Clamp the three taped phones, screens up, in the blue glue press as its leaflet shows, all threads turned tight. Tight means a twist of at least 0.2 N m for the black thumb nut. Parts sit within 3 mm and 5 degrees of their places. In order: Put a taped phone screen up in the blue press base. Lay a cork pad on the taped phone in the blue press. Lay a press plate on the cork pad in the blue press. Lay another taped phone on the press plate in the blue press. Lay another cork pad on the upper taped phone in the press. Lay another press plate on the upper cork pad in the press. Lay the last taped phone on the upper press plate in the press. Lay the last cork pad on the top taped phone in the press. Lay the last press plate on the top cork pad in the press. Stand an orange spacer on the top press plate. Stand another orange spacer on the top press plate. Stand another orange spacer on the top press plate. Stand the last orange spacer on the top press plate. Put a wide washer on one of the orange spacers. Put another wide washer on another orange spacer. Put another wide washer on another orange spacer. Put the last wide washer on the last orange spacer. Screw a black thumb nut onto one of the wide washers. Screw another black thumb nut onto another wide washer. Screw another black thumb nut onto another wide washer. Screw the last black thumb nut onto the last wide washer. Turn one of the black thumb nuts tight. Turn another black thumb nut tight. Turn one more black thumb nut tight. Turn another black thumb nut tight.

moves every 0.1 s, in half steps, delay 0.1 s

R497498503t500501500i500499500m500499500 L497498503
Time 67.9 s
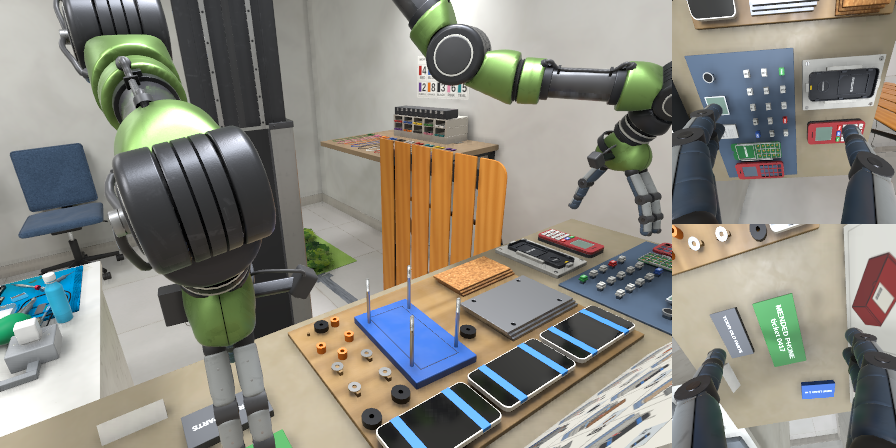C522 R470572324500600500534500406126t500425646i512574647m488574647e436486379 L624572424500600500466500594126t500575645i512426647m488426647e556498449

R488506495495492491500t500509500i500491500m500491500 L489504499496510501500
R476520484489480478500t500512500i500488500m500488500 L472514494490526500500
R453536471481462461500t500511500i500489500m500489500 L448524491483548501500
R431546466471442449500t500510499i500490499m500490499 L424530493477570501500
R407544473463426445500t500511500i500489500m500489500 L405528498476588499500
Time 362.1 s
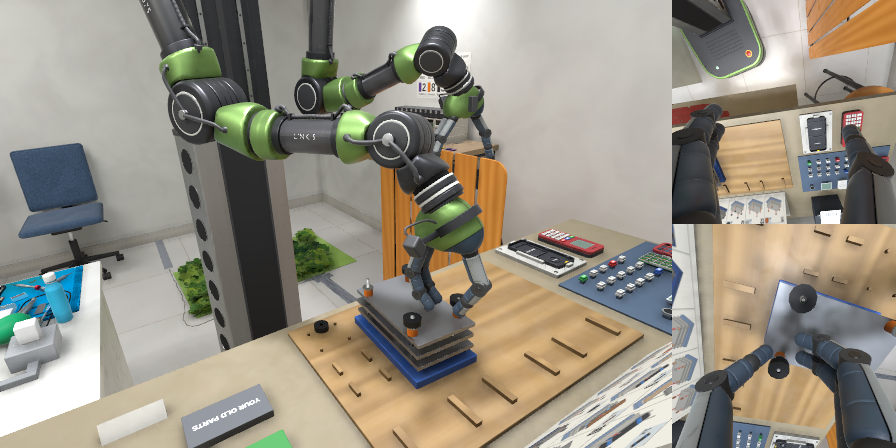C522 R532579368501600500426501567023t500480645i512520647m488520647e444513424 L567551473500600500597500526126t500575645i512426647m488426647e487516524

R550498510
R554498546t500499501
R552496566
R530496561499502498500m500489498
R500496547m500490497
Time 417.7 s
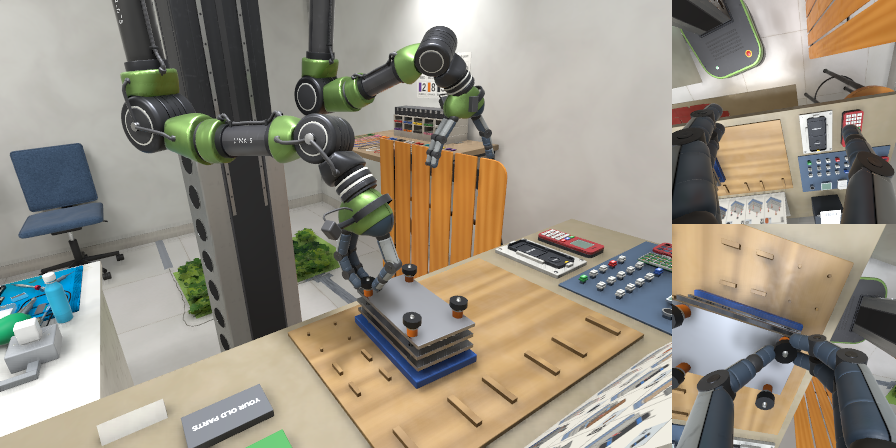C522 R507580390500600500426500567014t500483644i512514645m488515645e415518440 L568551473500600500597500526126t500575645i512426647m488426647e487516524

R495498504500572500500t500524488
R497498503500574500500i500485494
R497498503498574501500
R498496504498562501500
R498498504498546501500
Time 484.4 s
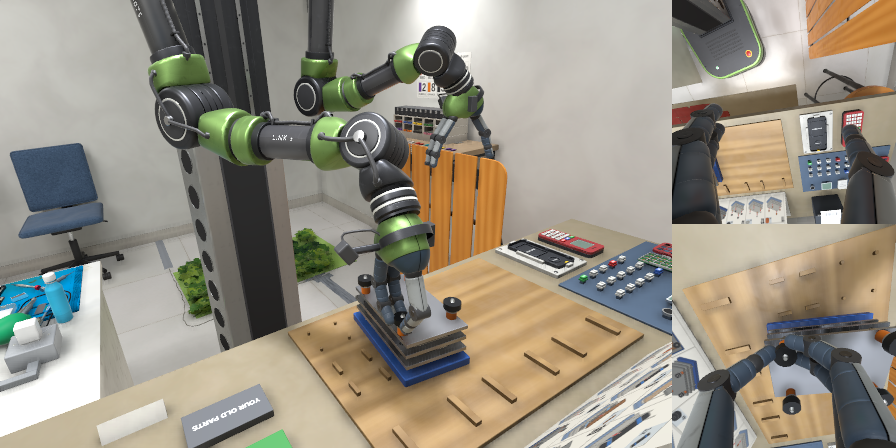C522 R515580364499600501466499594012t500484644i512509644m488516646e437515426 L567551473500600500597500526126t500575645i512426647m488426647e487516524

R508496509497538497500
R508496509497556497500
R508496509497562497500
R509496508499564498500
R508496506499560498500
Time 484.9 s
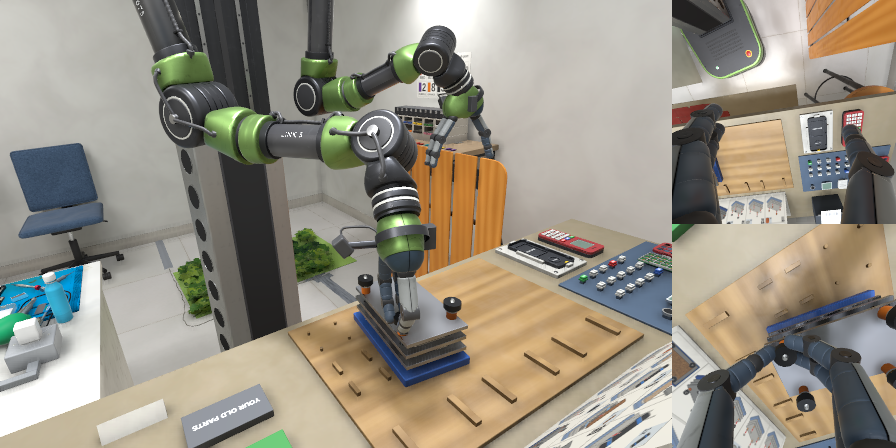C522 R515580364500600500494500600012t500484644i512508644m488516646e440514426 L567551472500600500597500526126t500575645i512426647m488426647e487516524

R509496505500544500500i500492496m500476489
hold
Ri500495497m500474488
R511494504499504498500
hold
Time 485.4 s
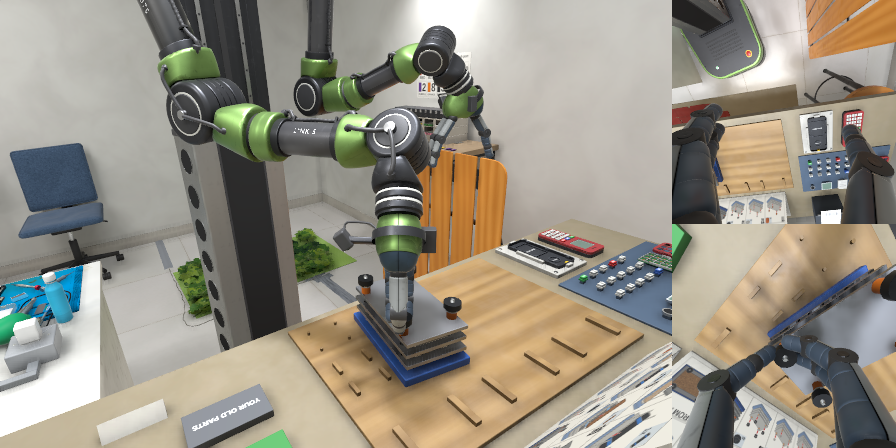C522 R515580365500600500517500599011t500484644i512506643m488518646e444513424 L567551473500600500597500526126t500575645i512426647m488426647e487516523

hold
R501498502500500500500
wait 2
Ri500496498m500472487
R500498503500500500500
hold
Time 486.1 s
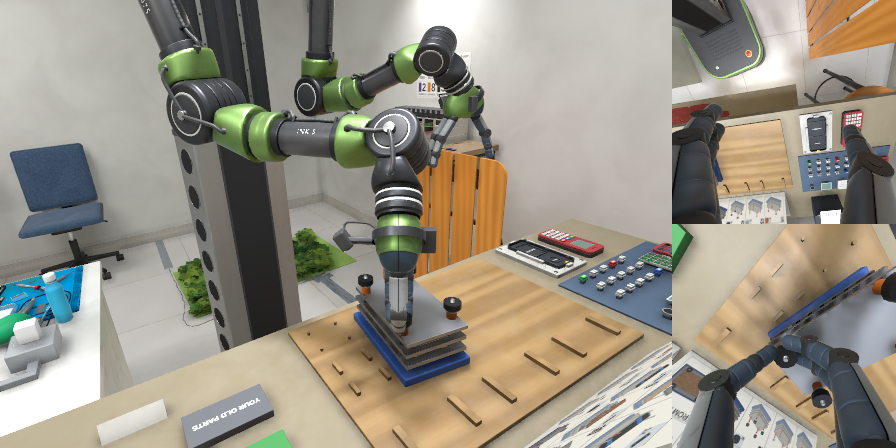C522 R515580364499600500516500599011t500484644i512506643m488518646e444513424 L567551473500600500597500526126t500575645i512426647m488426647e487516523

hold
hold
hold
R498498501500500500500
hold
hold
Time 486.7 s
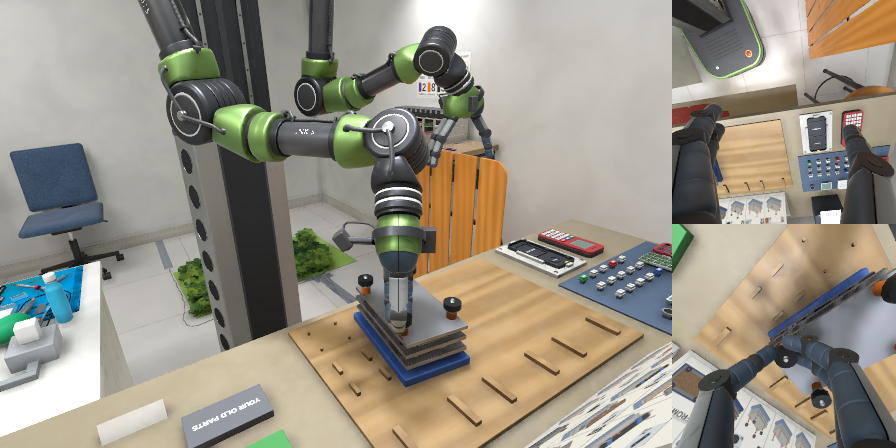C522 R515580364500600500515500599011t500484644i512507644m488518646e443513424 L567551473500600500597500526126t500575645i512426647m488426647e487516524

hold
R505496503499502498500t500515494i500497499m500482493
R512496505t500503499i500499500m500497499
Rt500499500i500501500m500501500
R512492505499504498500t500498500i500503500m500502500
R509478505499506498500t500498500i500504500m500504500
R509458505499506498500t500495500i500511501m500506500
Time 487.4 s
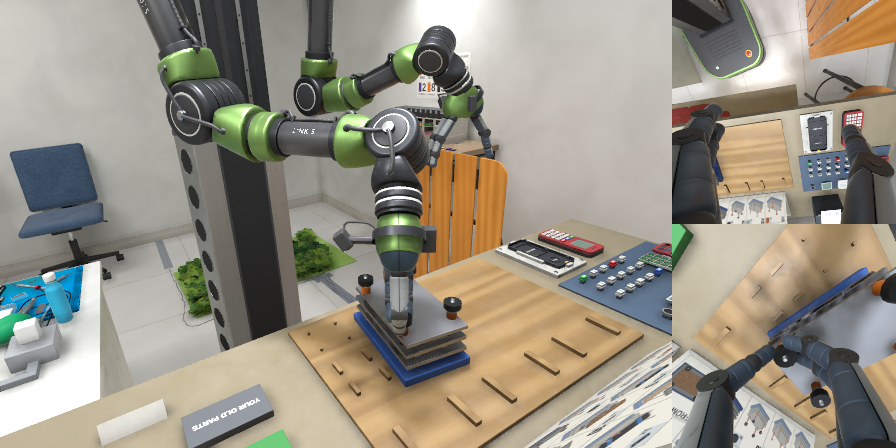C522 R515580365500600500515500599015t500481644i512507644m488520646e444513424 L567551473500600500597500526126t500575645i512426647m488426647e487516523

R503440510t500492500i500517501
R491432518500504500500i500514501m500502500
R477434535t500488501i500516502m500508500
R465434549t500492501m500508500
R460438562
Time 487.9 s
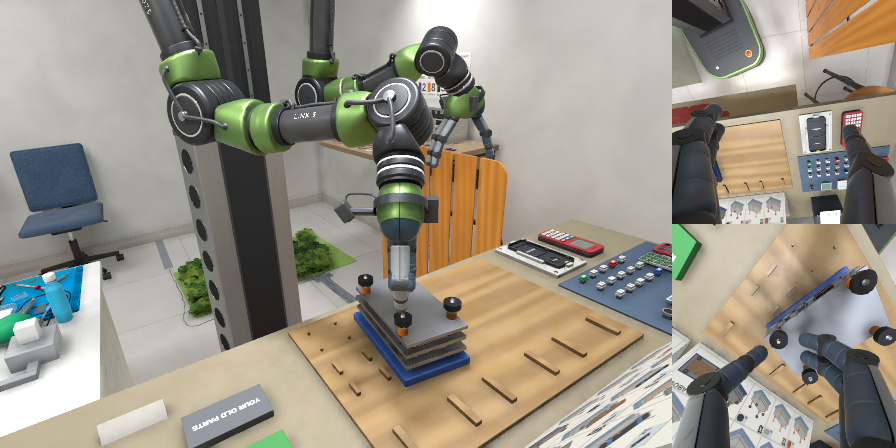C522 R516570367500600499518501598037t500472645i512526646m488526647e442514426 L568552473500600500597500526126t500575645i512426647m488426647e487516524

R460442564
R466452556
R473464543
R485478526
hold
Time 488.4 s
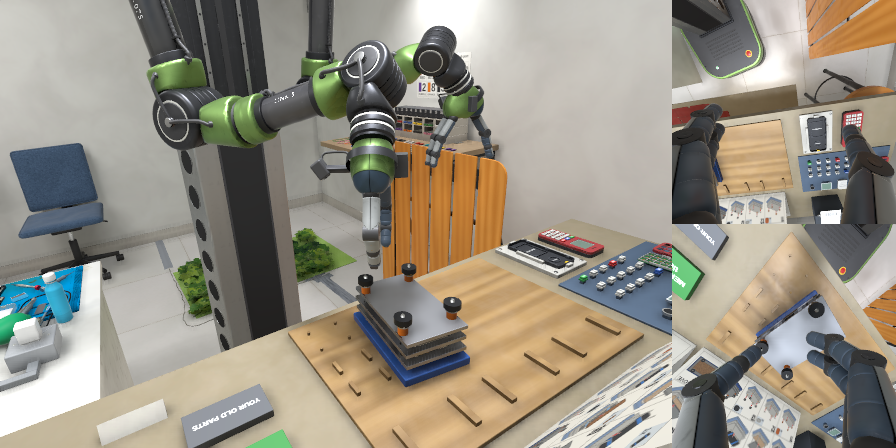C522 R509559379501600499519501598049t500466646i512532647m488533647e433516432 L567551473500600500597500526126t500575645i512426647m488426647e487516523

hold
R496498501
hold
hold
hold
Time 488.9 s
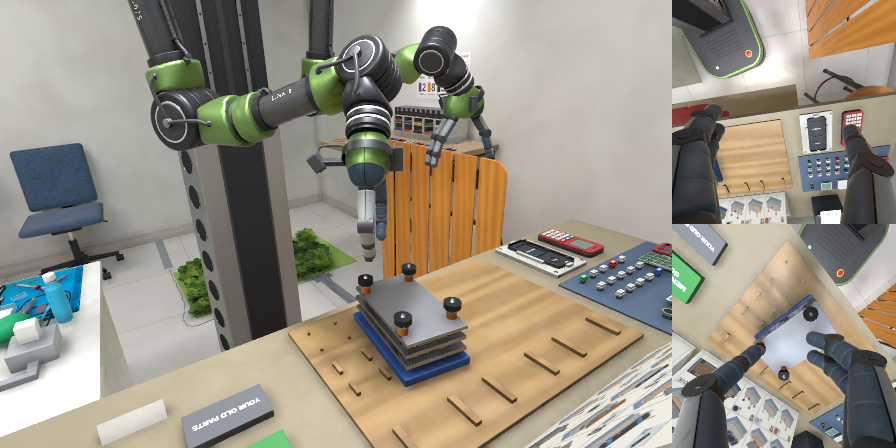C522 R508558380500600499518501598049t500466646i512532647m488533647e433516432 L567551473500600500597500526126t500575645i512426647m488426647e487516523

hold
hold
hold
hold
hold
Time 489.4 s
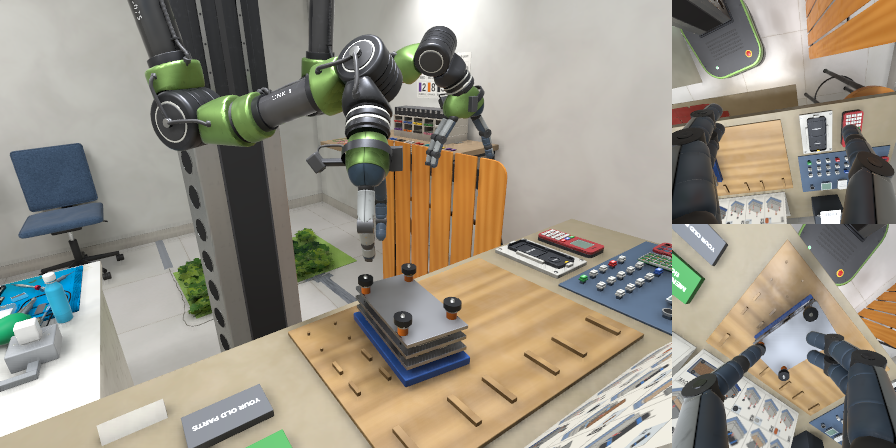C522 R508558380500600499518501598049t500466646i512532647m488533647e433516432 L567551473500600500597500526126t500575645i512426647m488426647e487516523

hold
hold
hold
hold
hold
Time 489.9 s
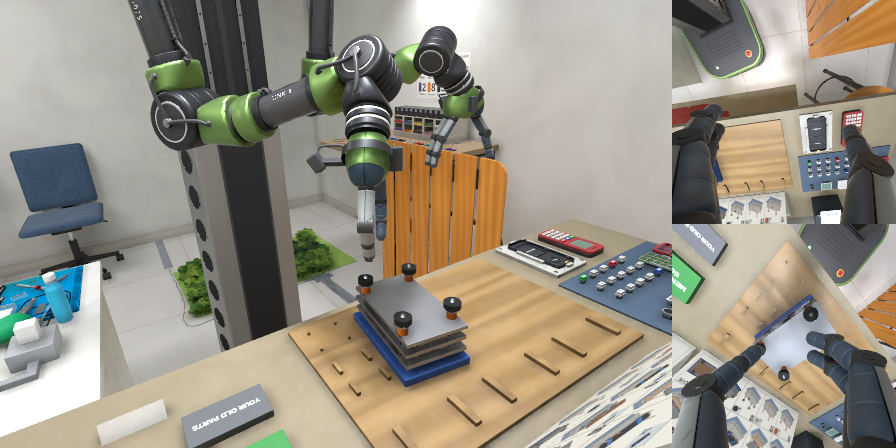C522 R508558380500600499518501598049t500466646i512532647m488533647e433516432 L567551473500600500597500526126t500575645i512426647m488426647e487516523

done
